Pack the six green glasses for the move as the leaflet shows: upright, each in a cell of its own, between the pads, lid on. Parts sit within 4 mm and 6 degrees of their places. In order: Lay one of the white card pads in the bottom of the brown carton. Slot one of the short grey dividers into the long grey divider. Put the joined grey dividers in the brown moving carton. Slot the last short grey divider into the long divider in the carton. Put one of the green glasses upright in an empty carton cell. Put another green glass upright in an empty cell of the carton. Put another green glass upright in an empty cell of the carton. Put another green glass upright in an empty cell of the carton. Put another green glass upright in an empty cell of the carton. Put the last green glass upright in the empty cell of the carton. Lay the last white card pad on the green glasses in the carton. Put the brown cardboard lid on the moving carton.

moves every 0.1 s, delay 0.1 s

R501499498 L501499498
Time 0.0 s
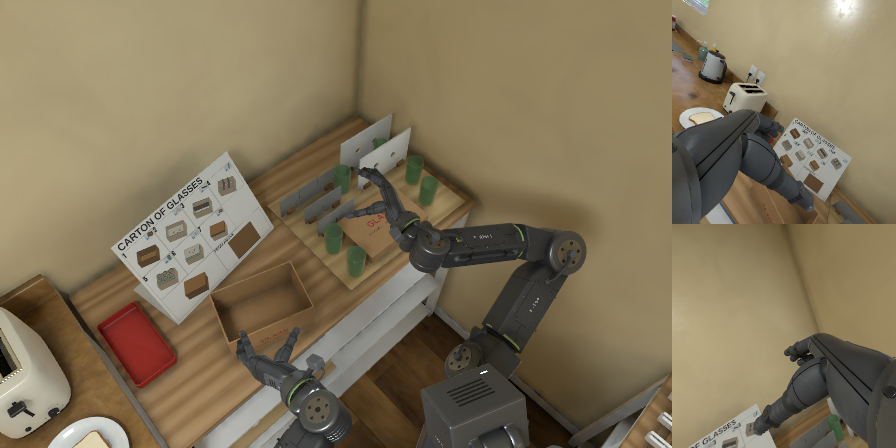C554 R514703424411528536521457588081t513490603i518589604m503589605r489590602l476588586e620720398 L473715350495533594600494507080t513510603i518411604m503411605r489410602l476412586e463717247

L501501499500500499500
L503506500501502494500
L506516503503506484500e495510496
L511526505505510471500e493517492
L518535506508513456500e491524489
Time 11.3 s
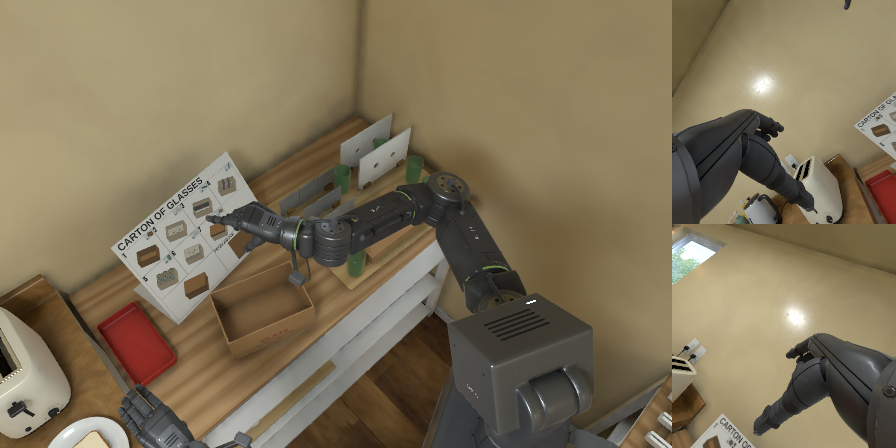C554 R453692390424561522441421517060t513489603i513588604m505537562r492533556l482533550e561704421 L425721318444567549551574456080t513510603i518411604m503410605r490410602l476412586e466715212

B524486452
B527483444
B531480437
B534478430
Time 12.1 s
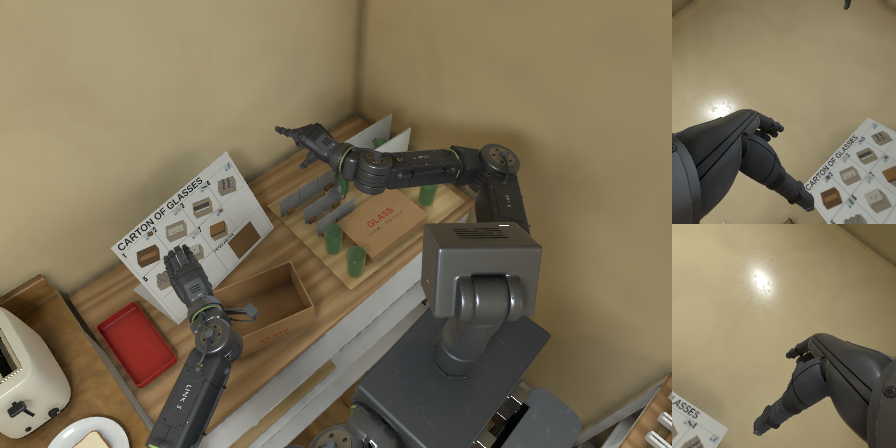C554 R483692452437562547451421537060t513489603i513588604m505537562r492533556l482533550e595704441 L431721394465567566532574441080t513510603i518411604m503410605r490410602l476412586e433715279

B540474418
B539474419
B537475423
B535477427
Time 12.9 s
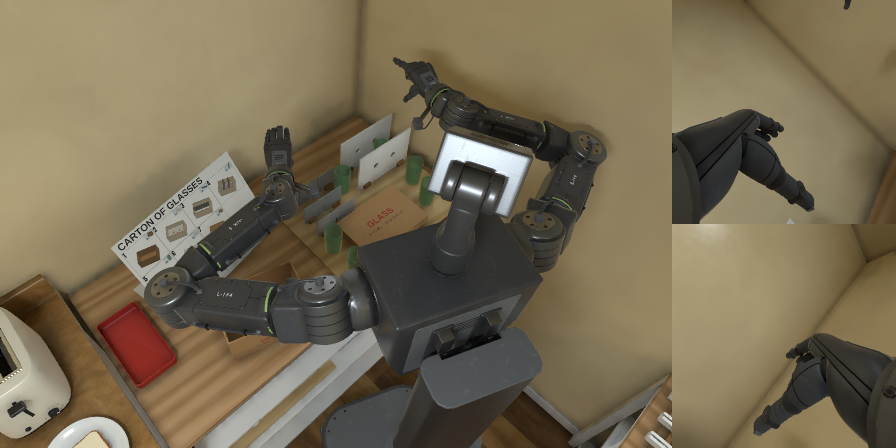C554 R548693507463562569472421555060t513489603i513588604m505537562r492533556l482533550e643703449 L476721477496567574503574433080t513510603i518411604m503410605r490410602l476412586e427715372

B517490466
B512493476
B507496487
hold
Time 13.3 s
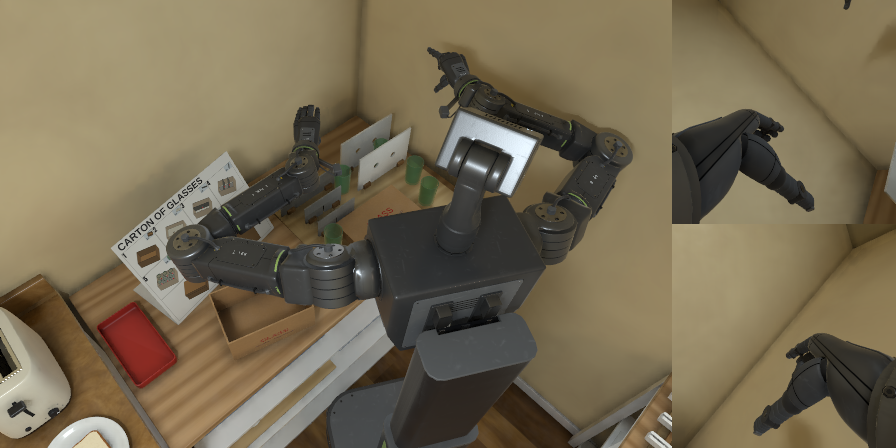C554 R567693516470562573478421557060t513489603i513588604m505537562r492533556l482533550e655703447 L492721493504567574496574433080t513510603i518411604m503410605r490410602l476412586e432715394

hold
hold
hold
hold
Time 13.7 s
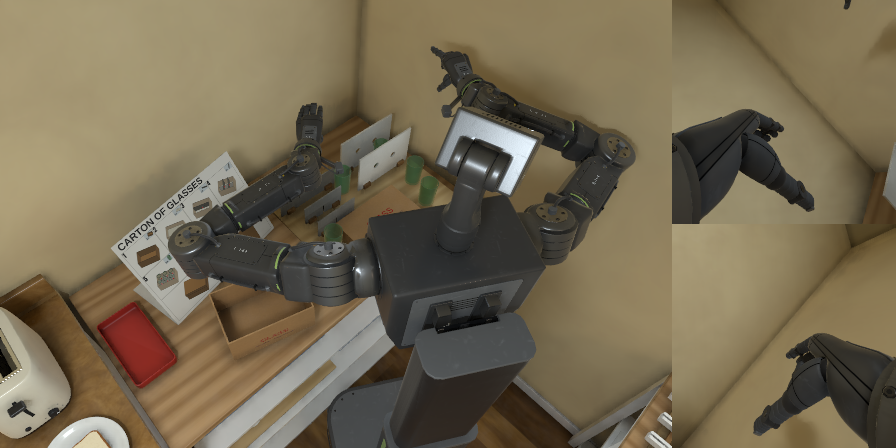C554 R568692516471561573478421557060t513489603i513588604m505537562r492533556l482533550e656703448 L493721493505567574496574433080t513510603i518411604m503410605r490410602l476412586e433715395

hold
hold
hold
hold
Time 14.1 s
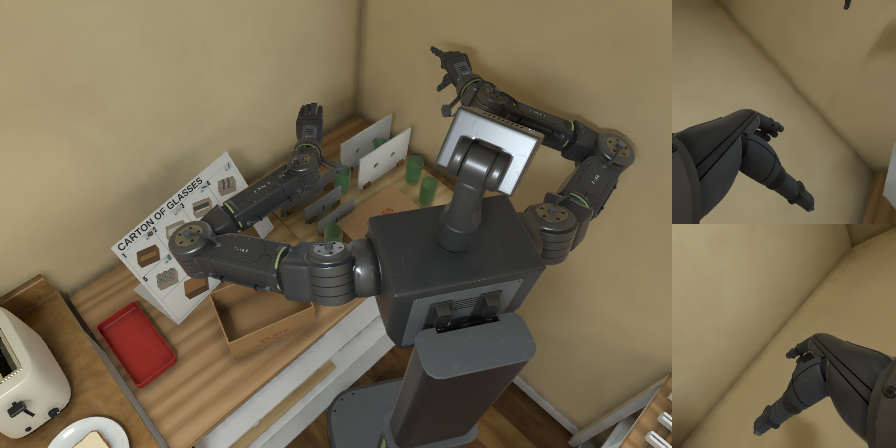C554 R568693516471562573478421558060t513489603i513588604m505537562r492533556l482533550e656703448 L493721494505567574496574433080t513510603i518411604m503410605r490410602l476412586e433715396

R493504499499499498500t500505501i500495501
R486512501498499496500t500510501i500489501
R484523505497499493500t500512501i500488501
R485533510496500490500t500513500i500492499
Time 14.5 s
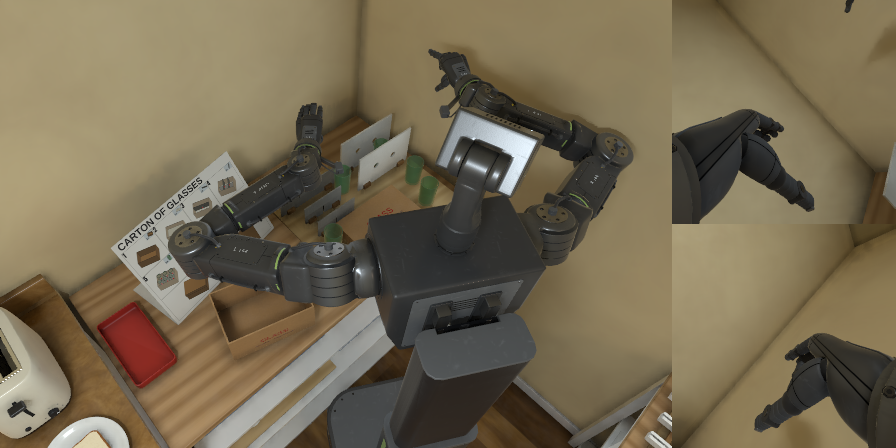C554 R566694516472563572476422558053t513494604i513582606m505537562r492533556l482533550e654704449 L493721494505567574496574433080t513510603i518411604m503410605r490410602l476412586e433715396

R486545515494501487500t500512500i500492499
R485554518493502484500t500512500i500490500e477510514
R484561520492502482500t500513500i500488500e473511515
R483563521491502481500t500506500i500495500r500500499e470510516
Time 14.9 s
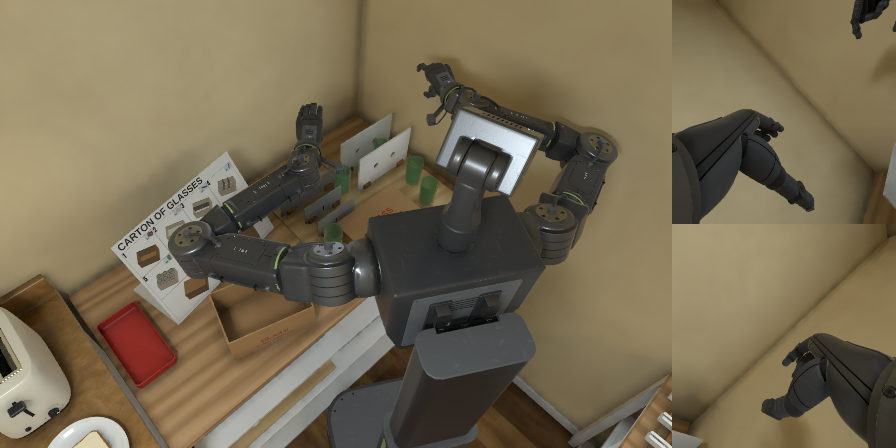C554 R561708521481571568467430563032t513509604i513570605m505537562r492533556l482533550e648707453 L493721494505567574496574433080t513510603i518411604m503410605r490410602l476412586e433715396

R482564522491502481500t501519496i502482496m500500498r500500498l500500498e466511516
R482564522491502481500t500499500i500497500m501500500r500501500l501500500e462511516
R482564522492502481500t500502500i500496500m500500501l501500500e461512514
R483564522492502481500t499494502i498506502r500500501l500500501e457512513
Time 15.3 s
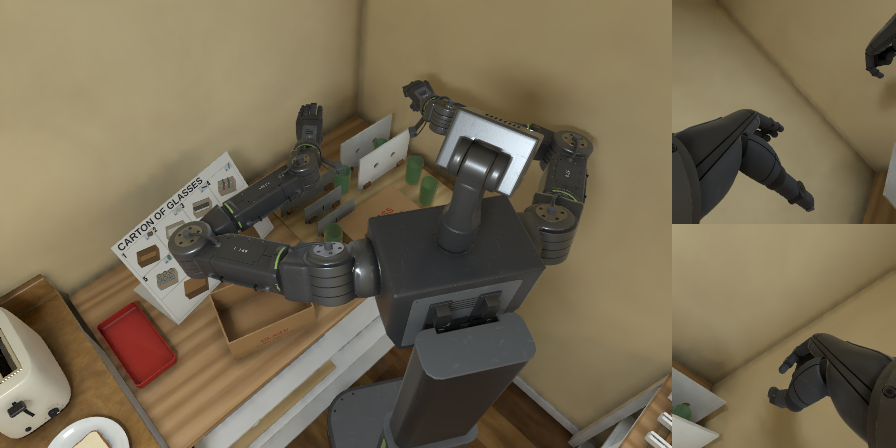C554 R556730529499580560454446571010t513524603i514555604m505537561r492533555l482533549e638711458 L493721494505567574496574433080t513510603i518411604m503410605r490410602l476412586e433715396

R483564522491502481500
R483564522491502482500t500499500
R483564522491502482500i500501500
R483563521492502482500
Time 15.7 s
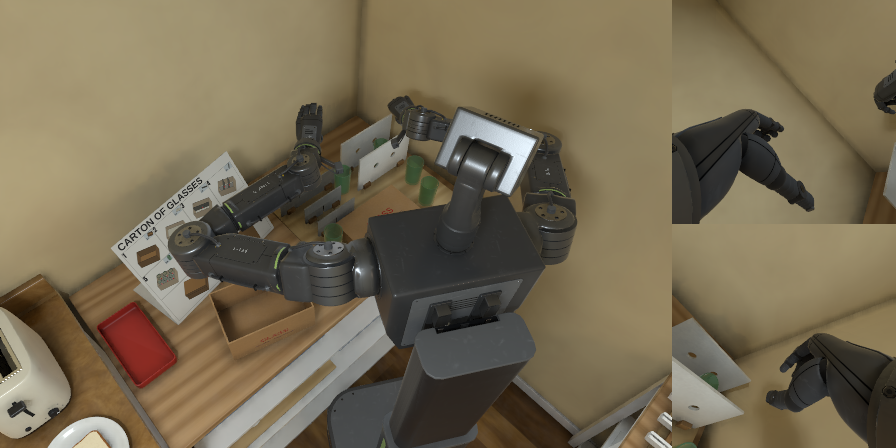C554 R550752537519584551446465577018t513518605i512560606m505537563r492533556l482533550e623715462 L493721494505567574496574433080t513510603i518411604m503410605r490410602l476412586e433715395

R485556519493501483500
R487548516494501486500
R491536512496501490500
R494524507497501493500
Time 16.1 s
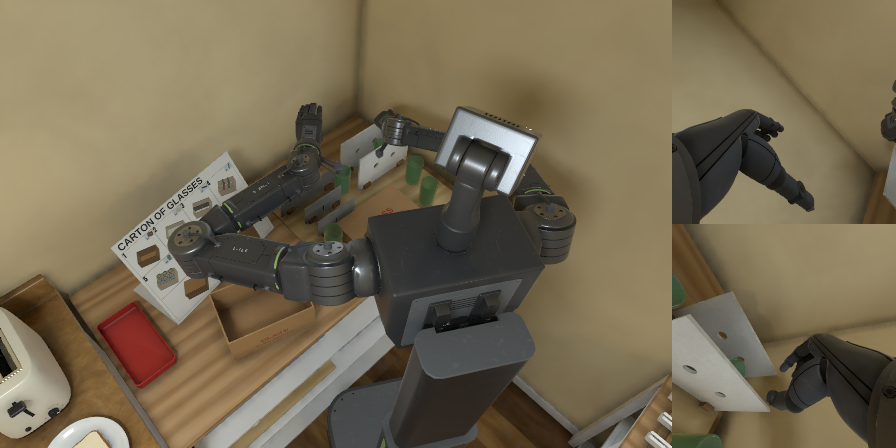C554 R546772544536583543443484580018t513518604i513561606m505537563r492533556l482533550e603720463 L492721494505567574496574433080t513510603i518411604m503410605r490410602l476412586e433715395

R497512503
hold
R501501499
hold
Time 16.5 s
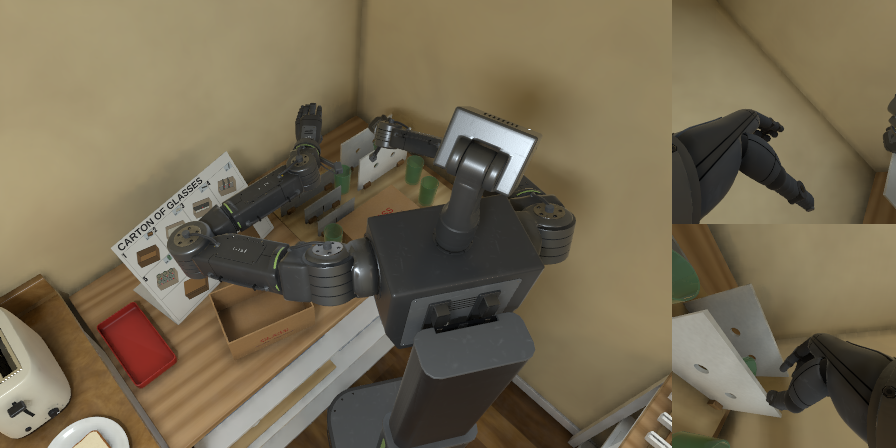C554 R544779546542582540442490581018t513518604i513561606m505537563r492533556l482533550e593722461 L492721494505567574496574433080t513510603i518411604m503410605r490410602l476412586e433715395

hold
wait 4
R503499499
hold
hold
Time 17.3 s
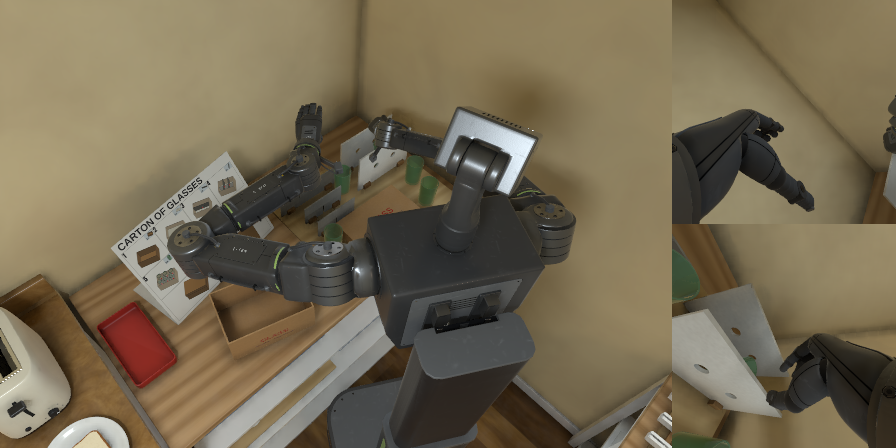C554 R544779546542582540442490581018t513518604i513561606m505537563r492533556l482533550e593722461 L492721494505567574496574433080t513510603i518411604m503410605r490410602l476412586e432715395

R501499498
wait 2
R502502499
R503506499
R503513500
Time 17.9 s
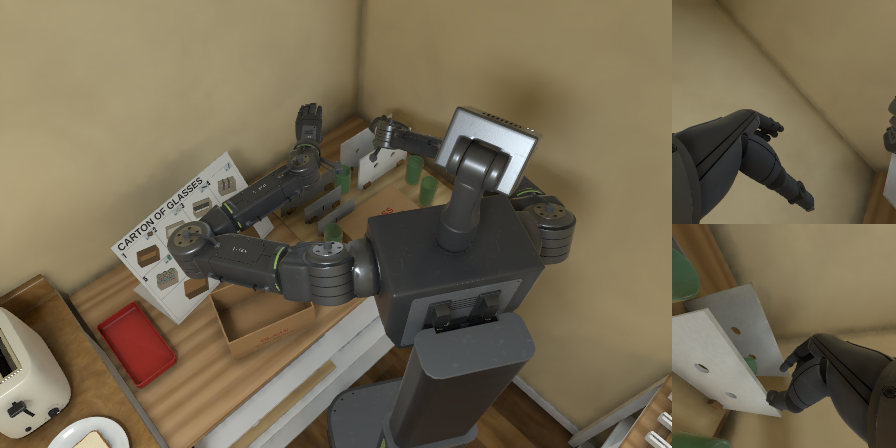C554 R544779546541582540442490581018t513518604i513561606m505537563r492533556l482533550e593722461 L492721494505567574496574433080t513510603i518411604m503410605r490410602l476412586e432715395

R503519500
R502522500
R502522499
R501517498
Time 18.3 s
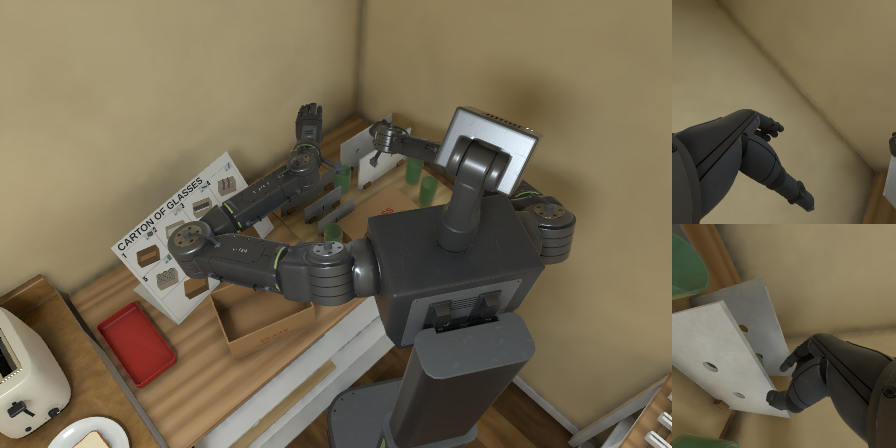C554 R545785547542582540442490581018t513518604i513561606m505537563r492533556l482533550e590725460 L493721494505567574496574433080t513510603i518411604m503410605r490410602l476412586e433715395

R502511498
hold
hold
hold
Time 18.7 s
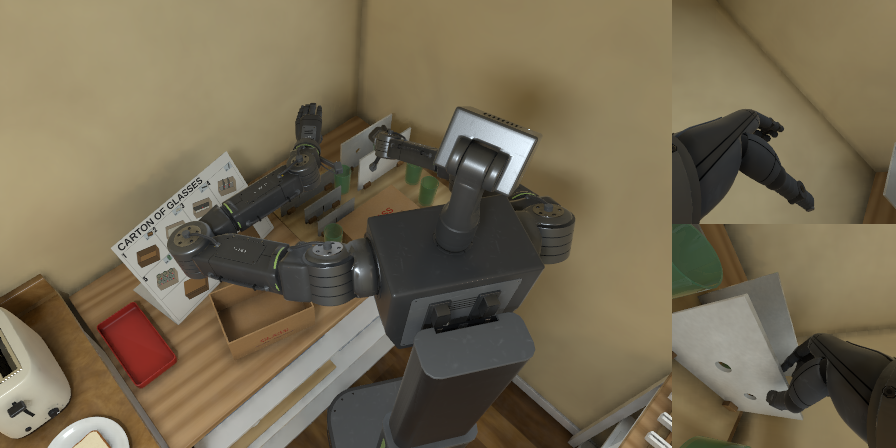C554 R545790547542582540442490581018t513518604i513561606m505537563r492533556l482533550e586727458 L492721494505567574496574433080t513510603i518411604m503410605r490410602l476412586e433715395

hold
Rt500505500i500493499
hold
Ri500494500
Rt500504500i500496500
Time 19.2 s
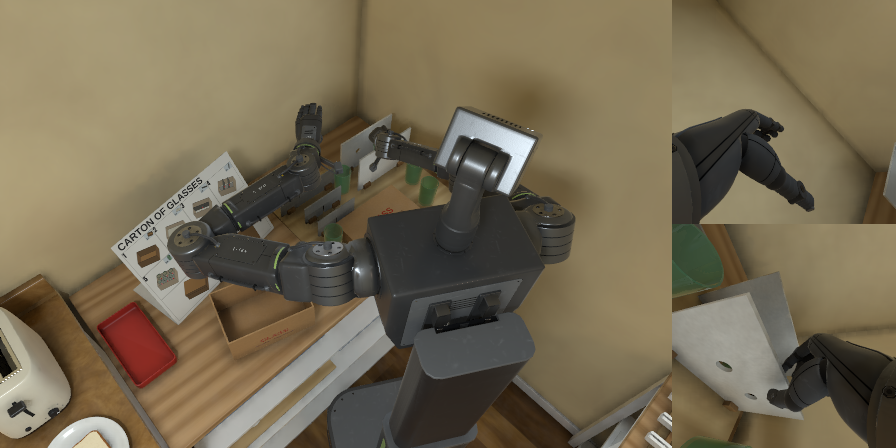C554 R545790547542582540442490581013t513521604i513556605m505537563r492533556l482533550e586727458 L492721494505567574496574433080t513510603i518411604m503410605r490410602l476412586e432715395

Rt500504500i500496500
Ri501495500
Rt500504500i501495500
Rt500504500i501495500
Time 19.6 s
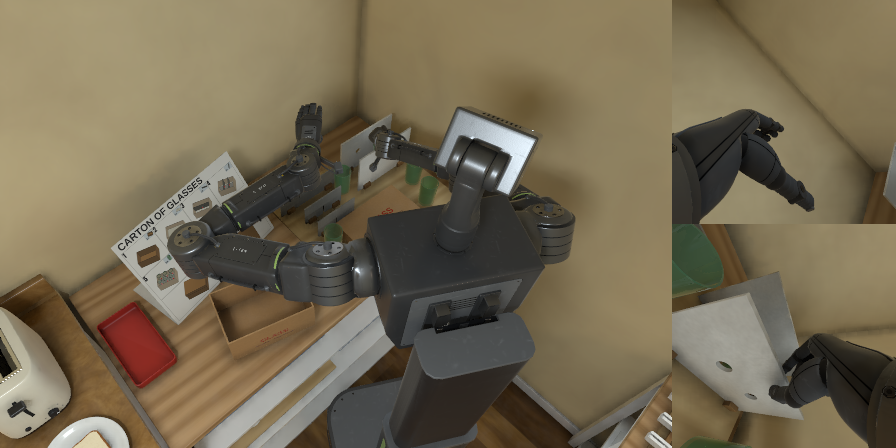C554 R545790547542582540442490581006t513525604i513551605m505537563r492533556l482533550e586727458 L492721494505567574496574433080t513510603i518411604m503410605r490410602l476412586e432715395

Rt500504500i500495500
Rt500504500i500495500
Rt499504500i500495500
Rt500503499i501496499
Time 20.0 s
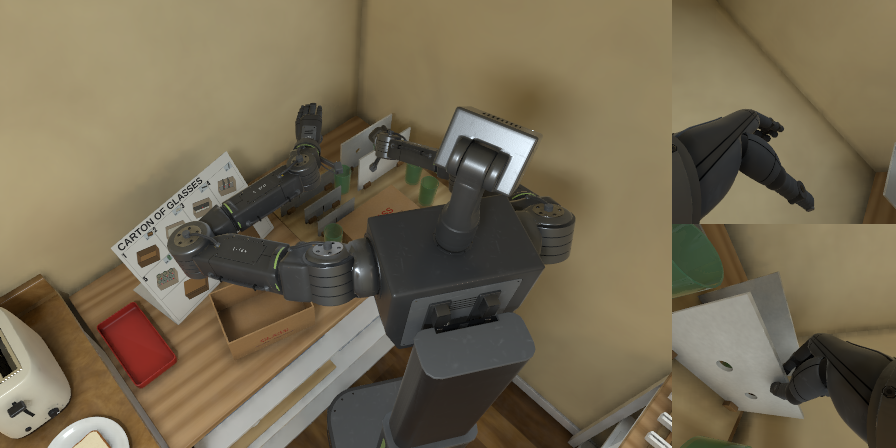C554 R545790547542582540442490581000t513529605i514546606m505537563r492533556l482533550e586727458 L492721494505567574496574433080t513510603i518411604m503410605r490410602l476412586e432715395

Rt501510496i502489495m500500498r500500498l500500499
Rt502518492i503482491m500500497l501500498
Rt503521491i504481490r500500497
Rm500500497l501500498
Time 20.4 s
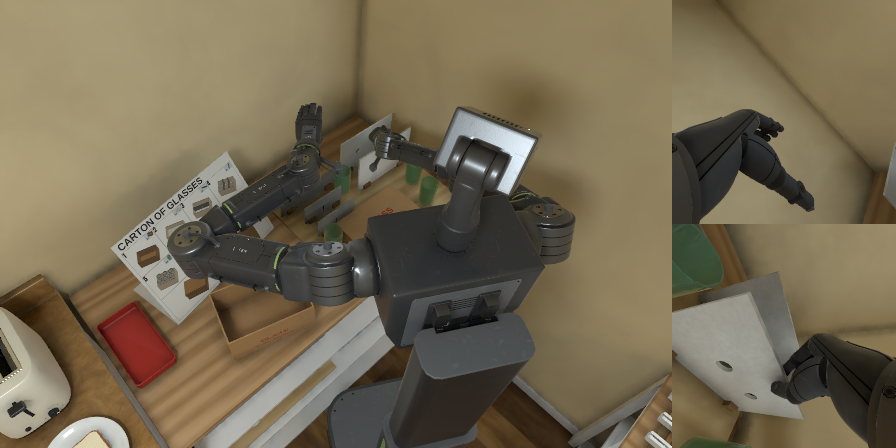C554 R545790547542582540442490581000t513531604i515544605m505537561r492533554l482533549e586727458 L492721494505567574496574433080t513510603i518411604m503410605r490410602l476412586e433715395

Rm500500497r500500498l501500498
Rr500500498
Rm500500497r500500498l500500498
hold
Rm500500497r500500498l500500498
Li499500500m500506500r500501500
Rm500500498r500500498l500501498 Li498500500m500528495r500517501l501507503
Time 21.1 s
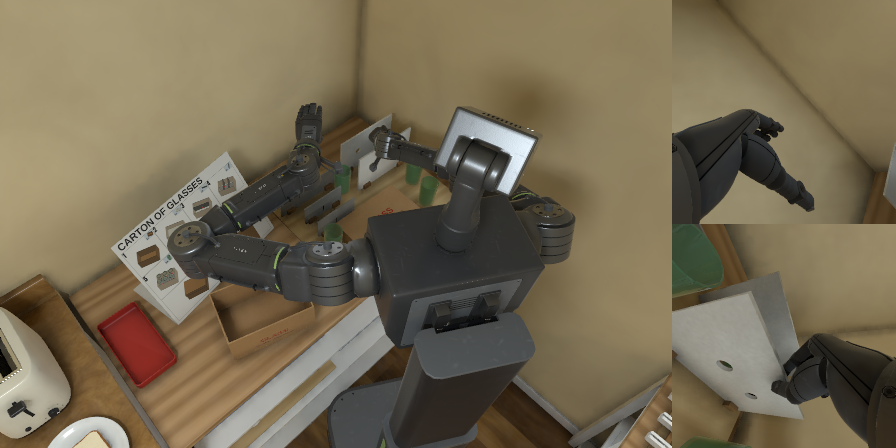C554 R545790547541582540442490581000t513531604i514544605m505537555r492533550l482533545e586727458 L492721494505567574496574433080t513510603i518411604m503410605r490410602l476412586e432715395

Li496500500m501547477r501544489l503531505
Li496500500m502544463r502554464l506551489
Rm500501499r500501499l500501499 Lm502525466r502538456l505547465
Lr501514465l504525461
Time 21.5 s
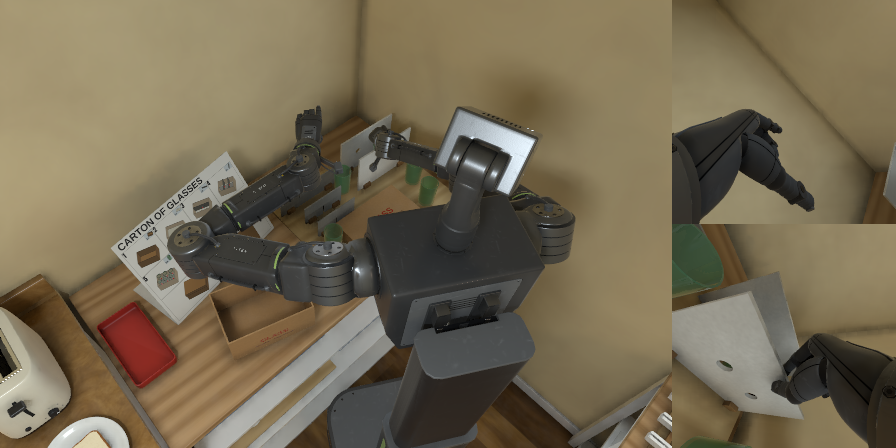C554 R545790547541582540442490581000t513531604i514544605m505537554r492533549l482534544e586727458 L492721494505567574496574433065t513510603i514411604m504455585r490452592l478442590e432715395

Lm500502493
Lm500501495l500499491
Rr499501499l500501500 Lt500498501i500503501r500500498l500499497
R501496498 L502499499499500499500t500492501i500505501
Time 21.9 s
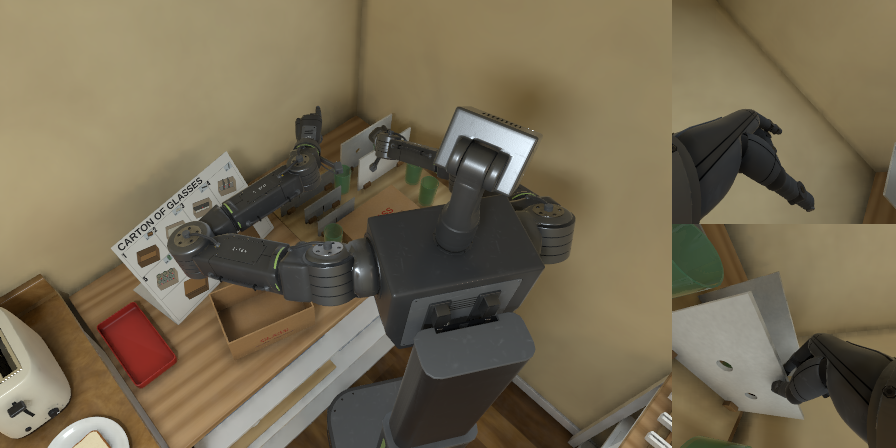C554 R545790547541582540442490581000t513531604i514544605m505538553r492534548l482535543e586727458 L492721494505567574496574433060t513511603i513412604m505463564r491466557l482467551e432715395

R501493498 L503499499497501497500t500490501i500505501l500500499
R501487498 L504499499494502495500t500495501i500504500
R502482498t504520492r500501499e510490508 L506499499492503492500i500501499
R502473496500500501500 L507499499489503489500i500499498
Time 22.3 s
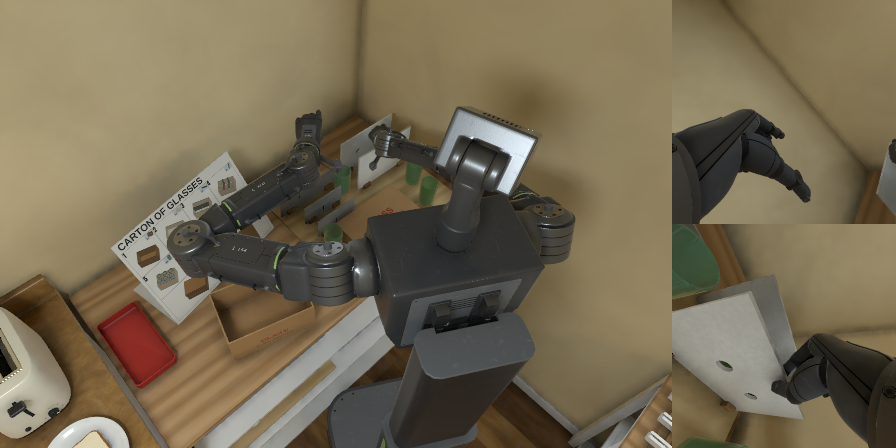C554 R544788547541582540442490581000t513531604i514544605m505538553r491535547l482535543e587726458 L493721494508569572497572431048t513503604i513421607m505463562r491466556l482467550e432714396

R501466494500499502500 L508499499486504487500
R500460487500496504500 L509500499484504486500t500499499i500498498
R499456481500494507500 L509500499484505485500t500497499i500500499
R497453472501491510500 L510500499484505484500t500498501i500504501
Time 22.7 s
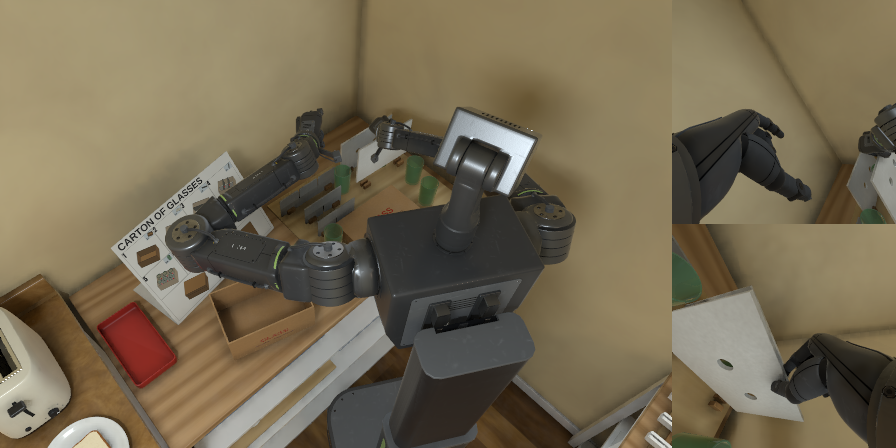C554 R544777545538583541441488580000t513531604i514544605m505538553r491536547l482535543e596722462 L496721493522578558504559419048t513502605i513420605m505463562r491466556l482467550e432711397

R496451464501488513500e552485504 L509500499484505484500t500490501i500512501m500500498r500500498l500500498
R495451458501486515500e552485501 L509499499483505484500t500499500i499500500m501500500r500500499l501500500
R494451455501485517500 L509499499483505485500m500500501
R493452454501485518500 L509500499483505485500m500500501r500500501
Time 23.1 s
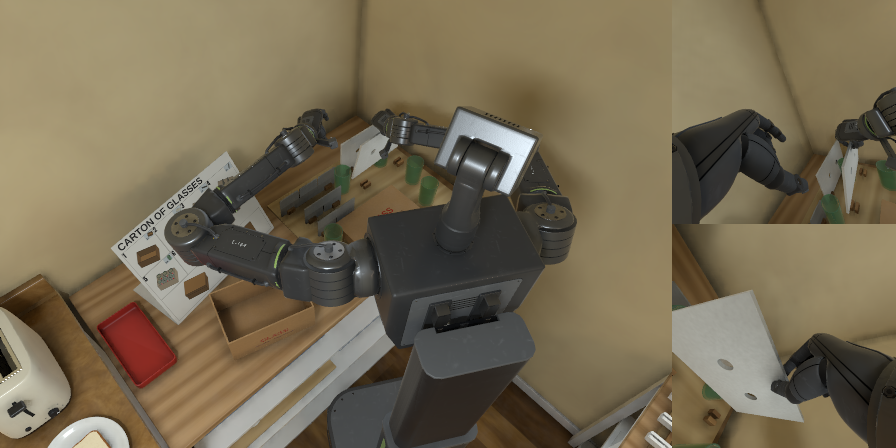C554 R541761533520586547433477571000t513531604i514544605m505538553r491536547l482535543e614717464 L499722493540582541508541409039t513497605i513426606m505464562r491466555l482467549e432708399

R493453454501484518500 L509500499484505485500
R493453454501484518500 L509501499484505484500
R493453454501484518500 L509501499484504484500
R493453454501484518500e530492491 L509502499483504484500e504497510
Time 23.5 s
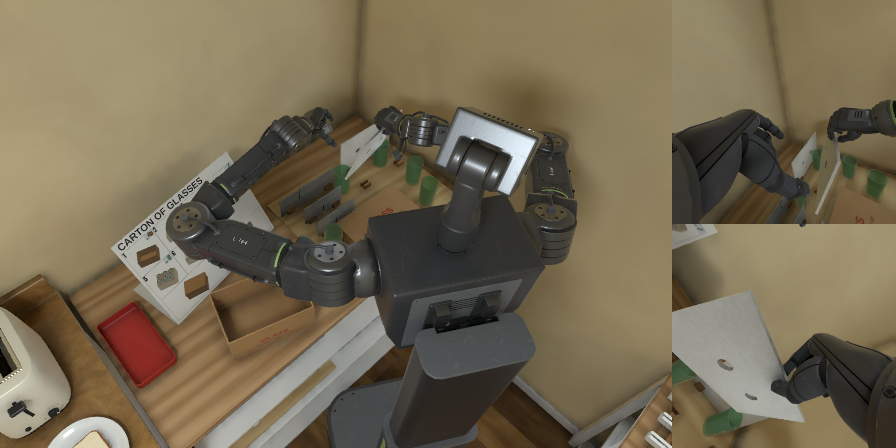C554 R538745518493586550428461557000t513531604i514544605m505538553r491536547l482535543e629714461 L502722492557579522508521403045t513500605i512422605m505463562r491466556l482467550e433706401

R493453454502484518500e527491491 L508502499483505484500
R493453455502484517500e524492491 L508502499483505484500
R493455456501484517500e521495491 L509501499484505484500
R493460461501486515500e515497493 L509501499484505485500
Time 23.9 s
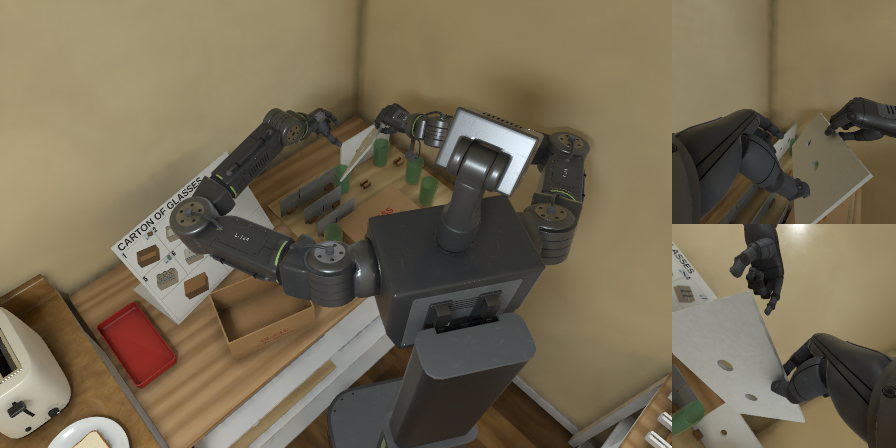C554 R534730503468581549428446543000t513531604i514544605m505538553r491536547l482535543e638712458 L506723492571570503505499400045t513500605i512422605m505463562r491466556l482467550e434705404

R494467467501488513500 L509502499485505485500
R495475475501491510500 L508502499486504487500
R497482482500493507500 L507502499488503489500
L505501499491502492500
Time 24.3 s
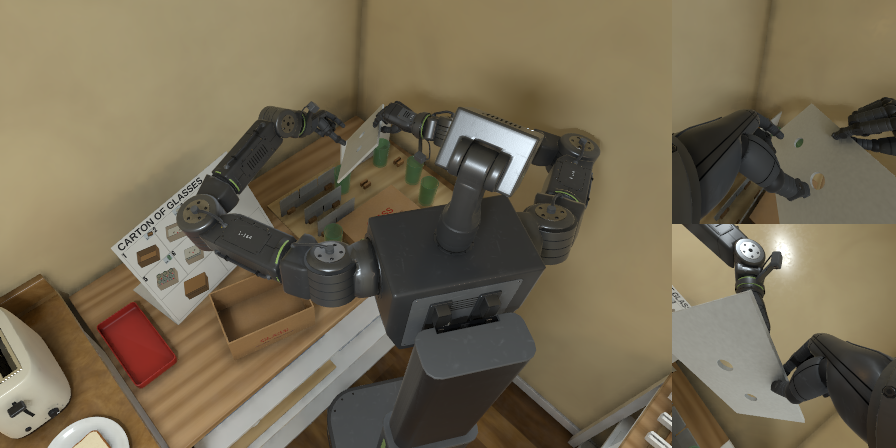C554 R531719494452575545431436534000t513531604i514544605m505538553r491536547l482535543e643711455 L508723491581558489499483401045t513500605i512422605m505463562r491466556l482467550e437708408

R500495495500498502500 L504501499494502494500
R500498497
hold
hold
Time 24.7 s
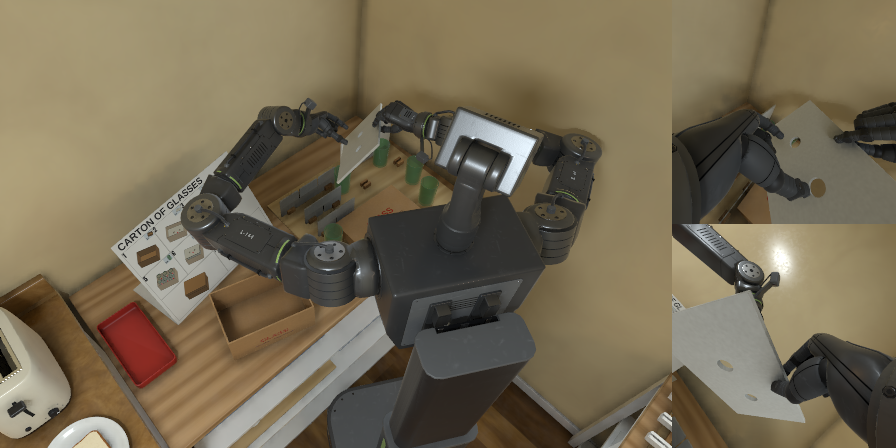C554 R531717491448574543432434531000t513531604i514544605m505538553r491536547l482535543e644711455 L510723491585550482494474403045t513500605i512422605m505463562r491466556l482467550e438709409

hold
hold
hold
R500499499
R499499499
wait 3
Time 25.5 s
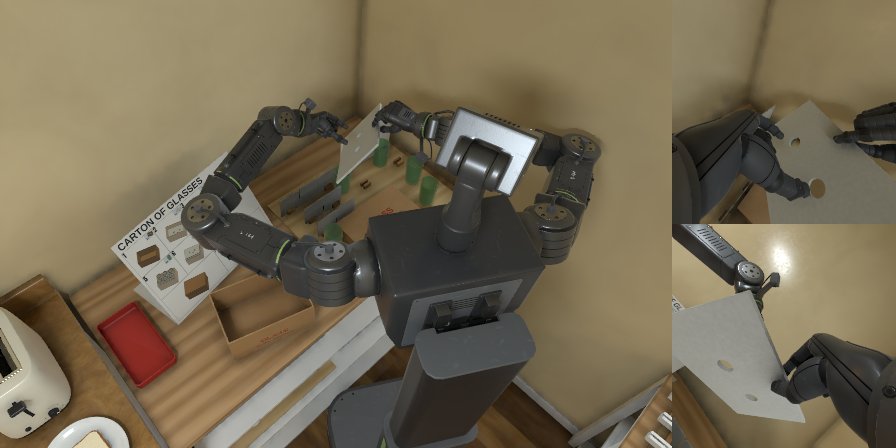C554 R530717491448574543432433531000t513531604i514544605m505538553r491536547l482535543e643711455 L510723491585550482494474403045t513500605i512422605m505463562r491466556l482467550e438710409

L503500499499501499500
L506502499
Ri504482491r500501500 L511504499499502498500
L515506499499503498500
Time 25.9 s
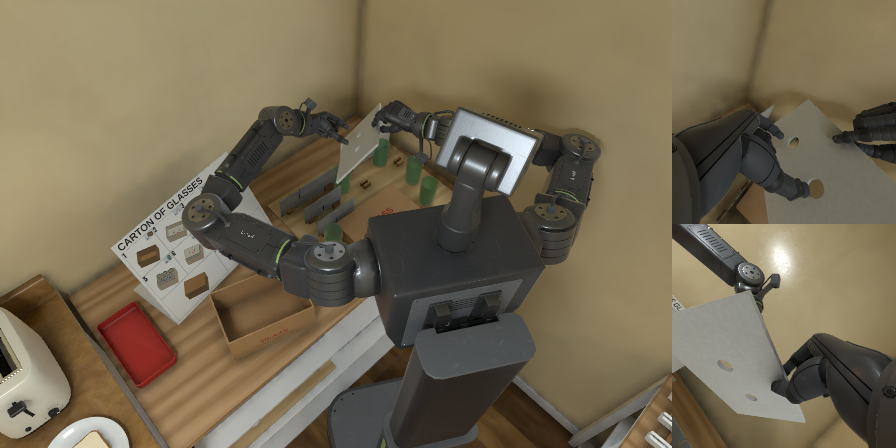C554 R530717491448574543432433531000t513531604i514544605m505538553r491536547l482535543e643711455 L511724491585549481493474404045t513500605i512422605m505463562r491466556l482467550e439710410

L516508498499503498500
L516508497499502498500
L514508495
L513508495
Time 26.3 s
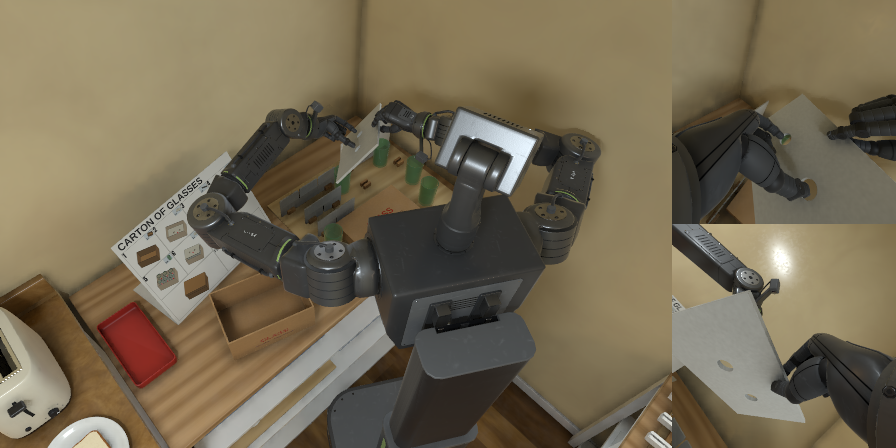C554 R530717491448574543432433531000t513531604i514544605m505538553r491536547l482536543e643711455 L516727491586547478490473404045t513500605i512422605m505463562r491466556l482467550e440712412

L510507495
L507505497
hold
hold
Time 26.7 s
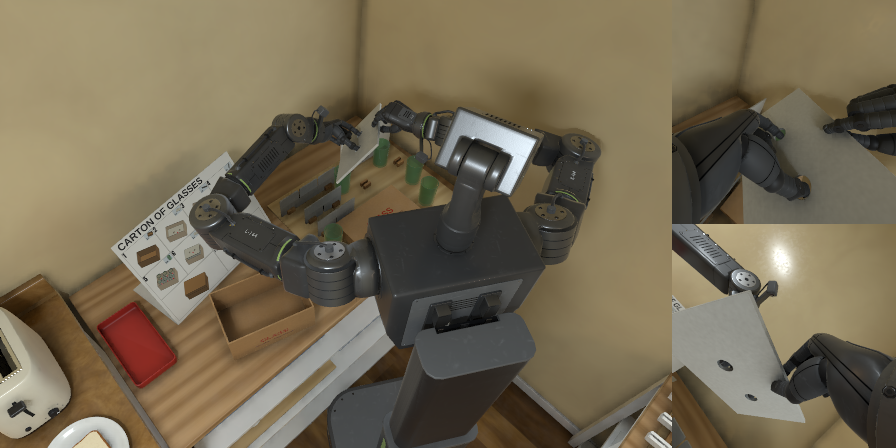C554 R530717491448574543432433531000t513531604i514544605m505538553r491536547l482536543e643711455 L519729490586546477490473404045t513500605i512422605m505463562r491466556l482467550e441713412

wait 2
Lt499496500i500505500
hold
Lt500496500i501505500
Lt500497500i500505500
Lt500497500i500506500
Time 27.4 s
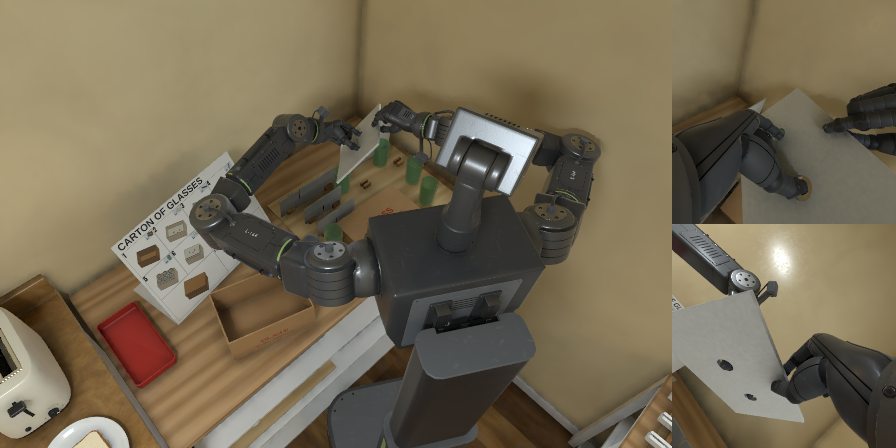C554 R530717491448574543432433531000t513531604i514544605m505538553r491536547l482536543e643711455 L519729490586546477490473404039t512497605i512426605m505463562r491466556l482467550e441713412

Lt500497500i500506500
Lt500501500i500502500
Lt501493500i501508500m500500499r500500499l500500499
Lt501485500i502514499m500500497r500500497l500500498
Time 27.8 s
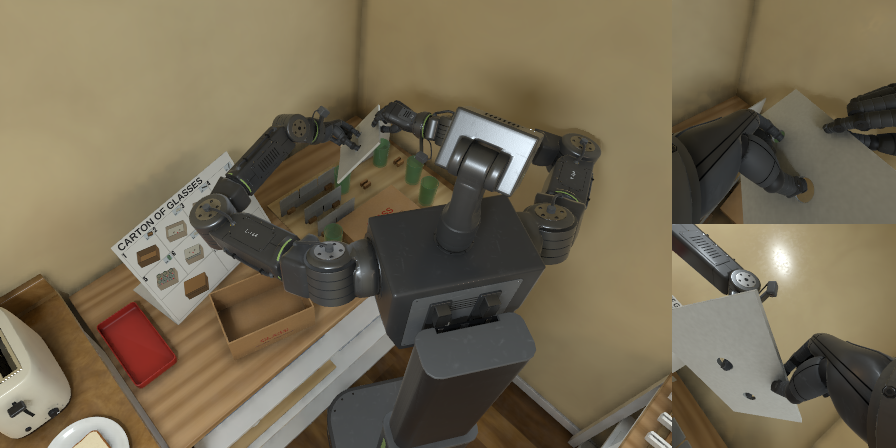C554 R530717491448574543432433531000t513531604i514544605m505538553r491536547l482536543e643711455 L519729490586546477490472404037t512496605i512429605m505463562r491466556l482467550e441713412

Lt501481499i502518498
Lm500500497l501500498
Rt504520491i504483492 L501499498t500481498i501519497m500500497r500500498l501500498
Lr500500498
Lm500500497r500500498l500500498
